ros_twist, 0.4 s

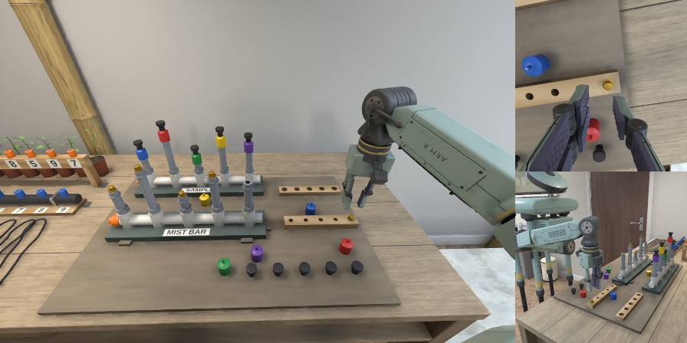R 652 -249 108, 0 1 -100, -14 -99 -1, 26. Base. Head 0 35. Camera 244 0 489, 82 0 -58, 0 -100 0

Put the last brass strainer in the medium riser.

twist: {linear: {x: 0.001, y: -0.020, z: -0.070}, angular: {x: 0.00, y: 0.00, z: 0.00}}
gripper: {position: 0.026}
cmd_vel: {linear: {x: 0.000, y: 0.000}, angular: {z: 0.000}}
head: {pan: 0.00, tilt: 0.00}
